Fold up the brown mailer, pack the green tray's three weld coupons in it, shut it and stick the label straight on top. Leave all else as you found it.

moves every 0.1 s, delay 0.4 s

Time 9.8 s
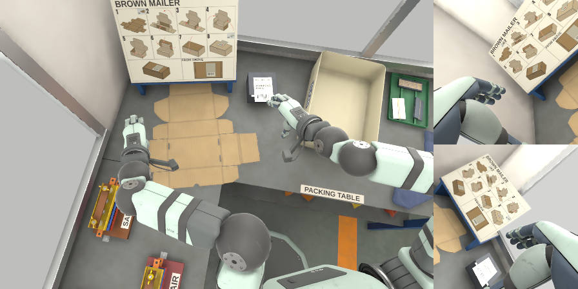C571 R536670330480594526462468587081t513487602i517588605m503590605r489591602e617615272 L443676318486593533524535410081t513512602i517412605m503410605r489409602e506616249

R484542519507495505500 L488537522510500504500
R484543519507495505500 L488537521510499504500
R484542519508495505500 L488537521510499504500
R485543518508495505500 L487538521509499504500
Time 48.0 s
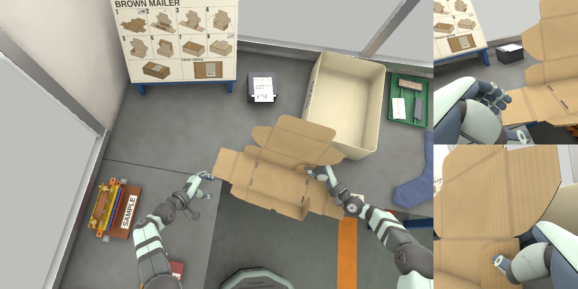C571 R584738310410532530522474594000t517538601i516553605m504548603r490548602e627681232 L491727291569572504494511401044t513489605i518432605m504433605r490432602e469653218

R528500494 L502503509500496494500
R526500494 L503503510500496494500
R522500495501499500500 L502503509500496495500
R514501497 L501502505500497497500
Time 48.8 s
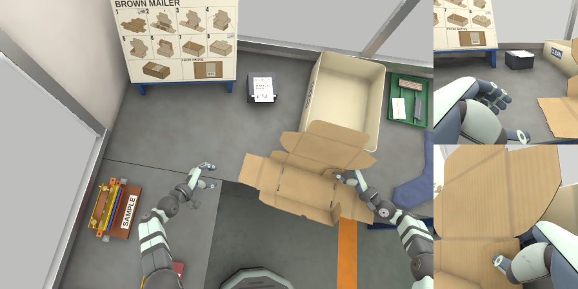C571 R608738306409532527519474595000t517538601i515553605m504548603r490548602e639688226 L494730300579560512507511401044t513489605i518432605m504433605r490432602e467665219

hold
hold
L501498498
hold
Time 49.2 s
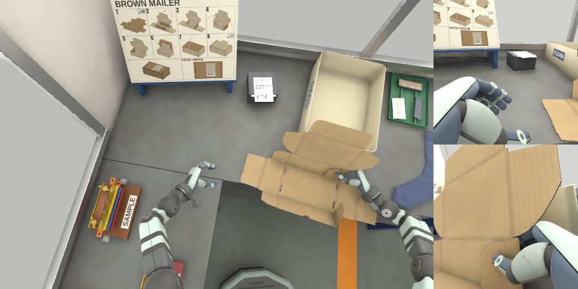C571 R609738306409532527519474595000t517538601i515553605m504548603r490548602e639688226 L494730300580559513508511401044t513489605i518432605m504433605r490432602e467665219

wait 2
R498500499 B500500499
R496500498 B502500497
R492500497500499500500m500497499 B504499494
R488500498500498500500 B505499492
R485501498500497500500 B507499489
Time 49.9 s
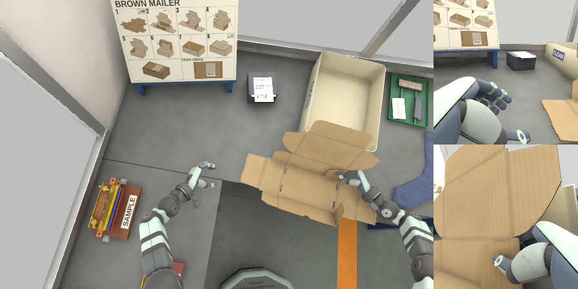C571 R609738306409532527519474595000t517538601i515553605m504548603r490548602e639688226 L494729300580559513507511401044t513489605i518432605m504433605r490432602e467665219

R481500496501497499500 B509498486
R478500495501497499500 B510498484
R476500495500496500500 B511498482
R474500495500495500500 B512498480
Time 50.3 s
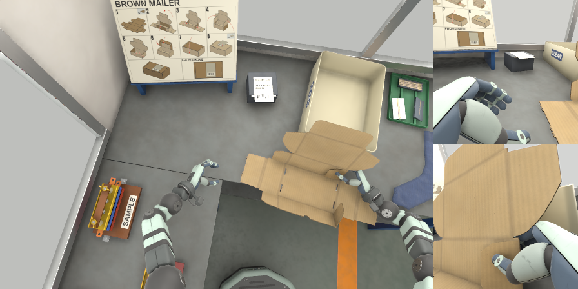C571 R609738306409532527519475595000t517538601i515553605m504548603r490548602e639687227 L498729304580559511505511401044t513489605i518432605m504433605r490432602e469665223

R472500494501495499500 B513497478
R471500494501495499500 B513497478
R471500494500495500500 B513497477
R471500494500495500500 B514497477
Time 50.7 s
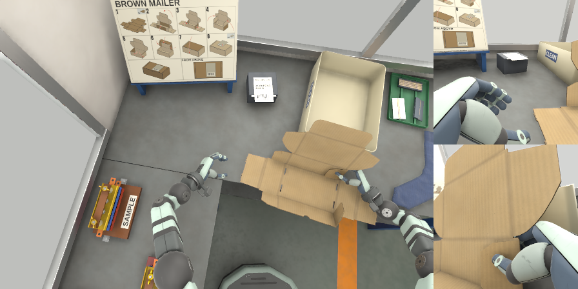C571 R609738306409532527519475595000t517538601i515553605m504548603r490548602e641685229 L506729310580559507500511401044t513489605i518432605m504433605r490432602e474665232

R471500493501496499500 L500499498 B514497477
R473500494501496499500 B513498479
R474500495500495500500 B512498480
R475500495500496500500 B512498481
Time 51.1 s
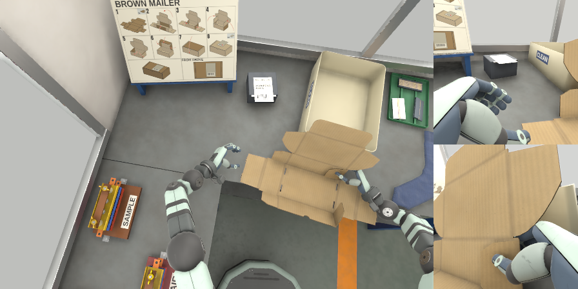C571 R609738306409532527519475595000t517538601i515553605m504548603r490548602e643683232 L521729320581559501493511401044t513489605i518432605m504433605r490432602e482665244

R477500495501496499500 B511498482
R480500496501497499500 B509498485
R483500497501497499500 B507498487
R486500496 B506499490
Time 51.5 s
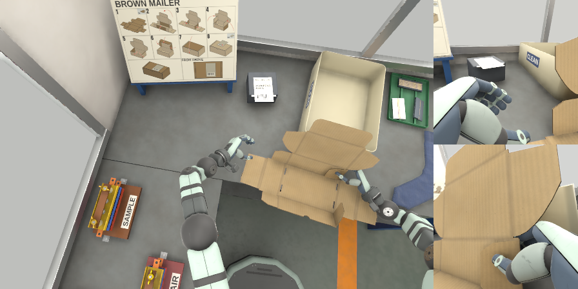C571 R609738306409532527519475595000t517538601i515553605m504548603r490548602e645681234 L531729326581559496487511401044t513489605i518432605m504433605r490432602e489665253

R491500497 B504499493
R494500498500499500500 B503499496
hold
hold
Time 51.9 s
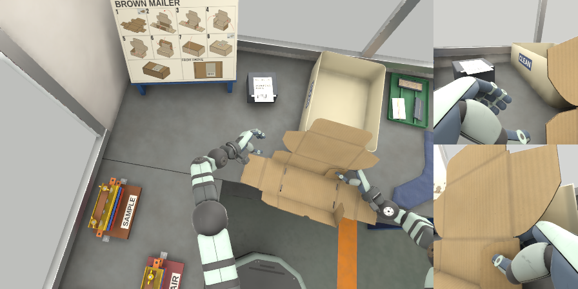C571 R609738306409532527519474595000t517538601i515553605m504547603r490548602e646680236 L540730331580559493483511402044t513489605i518432605m504433605r490432602e494664259

hold
R500499499500497500500 L501504498498500497500t500499500i500501500m500501500
R500499500500494500500 L502510497495499494500t500498500r500502500
R500499501501492500500e504515495 L502512498494499493500t500492499i500504499m500502499
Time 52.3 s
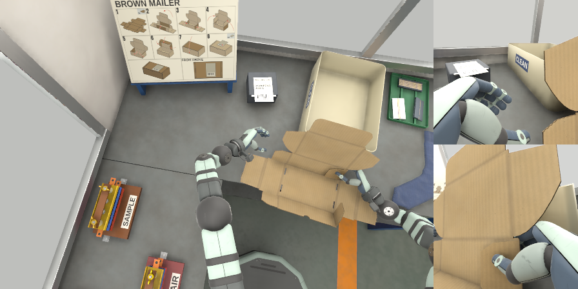C571 R609738306409532527519475595000t517538601i515553605m504547603r490548602e647680236 L542729332580559492482511402044t513489605i518432605m504433605r490432602e495664261

R500499501501492500500 L503512498494499493500t500498500i500501500m500501500
R501499500501493500500 L503512498494499493500t500501500
R500498499501492500500 L503511498494500492500
R500498500500492500500 L502511498495499492500
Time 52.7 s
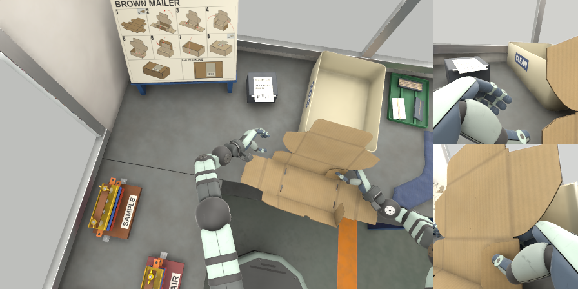C571 R609738306408532521513475596000t517538601i515553605m504547603r490548602e648683235 L543732332584554490483507402042t513487605i518433605m504434605r490433602e494671261

R500499500500493500500 L503512498495499493500i500501500
R500501498501495500500 L505511497494500493500
R500502497 L504510497494499493500
L500506497
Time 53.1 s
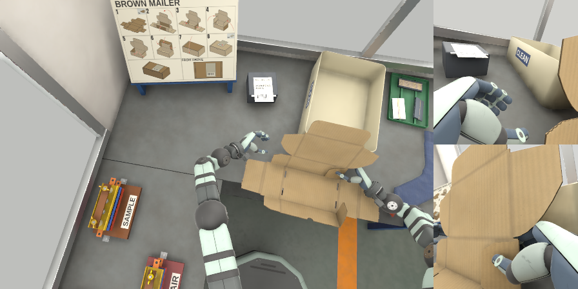C571 R609738307406532509501475597000t517538601i515553605m504547603r490548602e648689233 L544738332590542486485499401040t513487604i518434605m504434605r490433602e493684259

R500501497500500499500t490520487m499498499
hold
L501498498500500500500
hold
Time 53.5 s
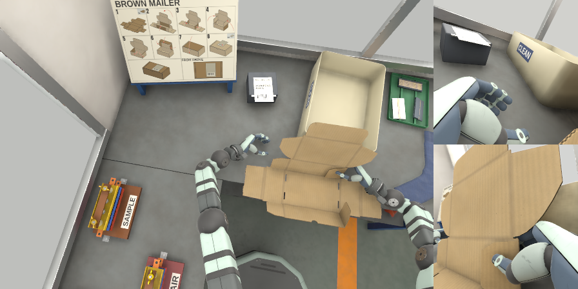C571 R609738307405531506497475597000t517538601i515553605m504547603r490548602e648695232 L545742332593533484485493401040t513487604i518435605m504434605r490433602e494699255

hold
hold
hold
R500503497 L512495493503501499500
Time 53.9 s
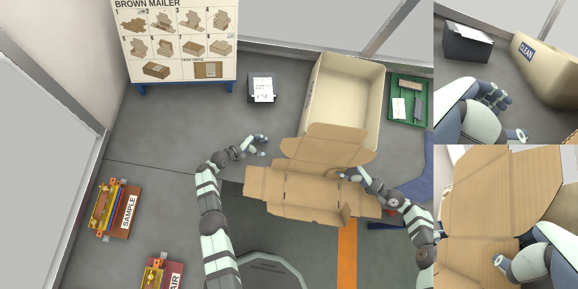C571 R609738307405532506497475597000t517539601i515553605m503547603r490548602e648694232 L545743332593533484485493401040t513487604i518435605m504434605r490433602e494700254

R500504497 L520492489506501499500
L521491488507501499500
L519492487506501499500
L512493482502501500500
L504493478499501500500
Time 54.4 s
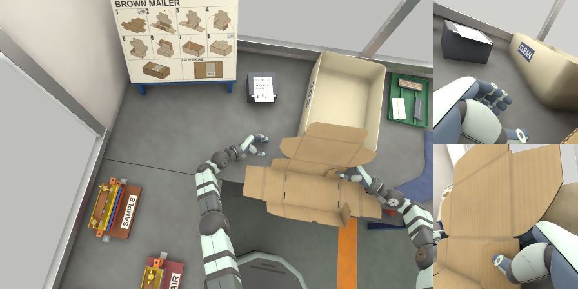C571 R609738307405532506497475597000t517539600i515554605m503547603r490548602e648695232 L549741330593532485484498401040t513487604i518435605m504434605r490434602e495693257

L502494477497501500500
L504496479497501500500
R500503497 L512497481497501500500
Rt490519488i501475489m501499500 L517498483497501500500
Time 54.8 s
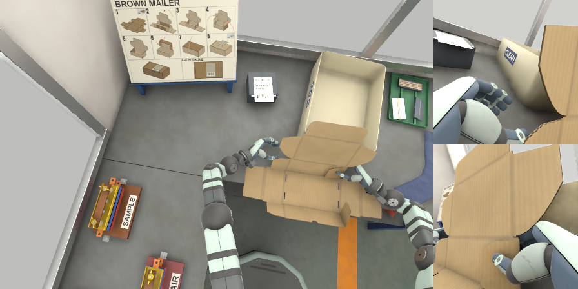C571 R609738307405532506497475597000t517539600i515554605m503547603r490548602e648695232 L554738325593532485484502401040t513487604i518435605m504434605r490434602e496681260

L513498490
L505499496t502502500
Ri499477490
Lt502503500
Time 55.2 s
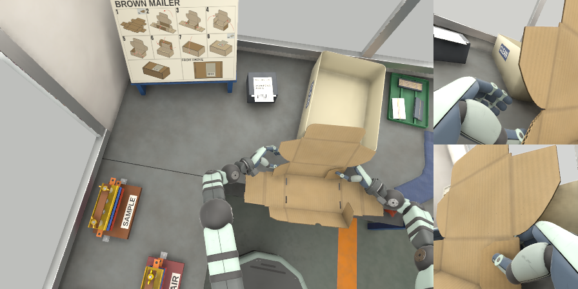C571 R609738306405532505497475597000t518539601i516554605m503547603r490548602e648695231 L558737315593531483482498402039t511486604i518435605m504434605r490434602e498673261

hold
Ri502475488 Lt503503501
L500499498499499500500t503503501
R500503499501504499500 L494500495499495500500t503503501
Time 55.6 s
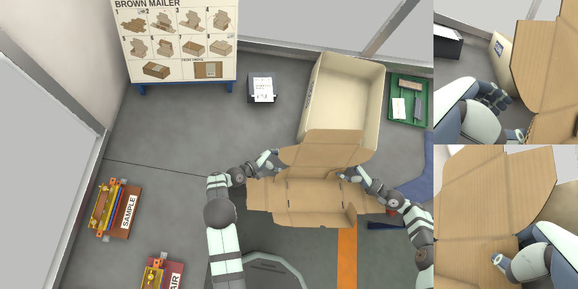C571 R609738306405532505497475597000t518539600i515554605m504547604r490548602e648695231 L559737314593531482482497402039t511486604i518435605m504434605r490434602e499672261

R499503499501507499500t489520487i499478489 L488500492500490501500
R499502498501508499500i498480491m500495497 L484500490501488501500
R499503498501508499500 L485501489500489501500
R500504499500508499500i500478490 L491501493500493501500
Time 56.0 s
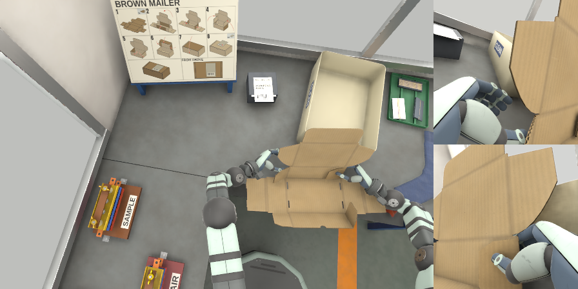C571 R609739306405532505497475597000t519538601i518553605m504547604r490548602e648694232 L559737314594531483484497401040t512487605i518435605m504434605r490434602e498671261

R500505499500508499500t489520488i503476488 L497500498
R500505499
Ri502478490 L500500499t500502499
Rt488521487i499480491m500496498
